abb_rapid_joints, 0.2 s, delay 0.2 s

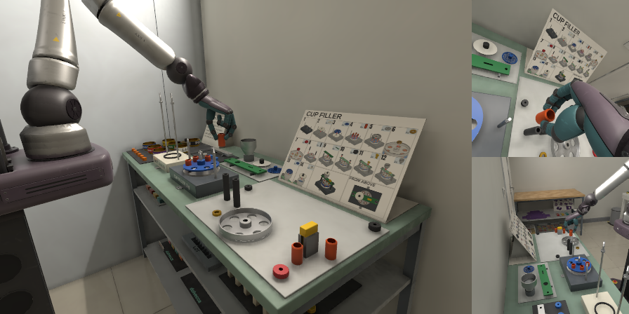R joints -42 24 -55 122 12 11 17, 490 -88 217, 0 -1 -100, 83 -56 0, 16, tips 15 29 124, 24 61 125, 6 60 125, -10 43 56, -22 42 51. Torso joints 686. Base. Camera -37 -737 382, 64 71 -28, 73 -68 -5
MoveAbsJ [-41.7,23.9,-55.4,122.0,12.3,10.5,17.3], vmax, fine, tool0;
g_MoveTo 16.2;
Set_thumb [15.4,29.1,124.1];
Set_index [23.6,60.6,125.0];
Set_middle [6.4,60.1,125.3];
Set_ring [-10.1,42.7,56.0];
Set_little [-21.9,41.6,51.3];
Set_torso [686.5];
Set_base [0.0,0.0,0.0];

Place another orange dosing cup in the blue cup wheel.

MoveAbsJ [-70.5,33.9,-67.6,123.8,14.9,15.5,35.0], vmax, fine, tool0;
g_MoveTo 1.3;
Set_thumb [16.7,41.2,120.7];
Set_index [22.5,54.4,123.1];
Set_middle [6.0,53.3,122.4];
Set_ring [-10.6,42.2,56.5];
Set_little [-21.2,40.8,52.0];
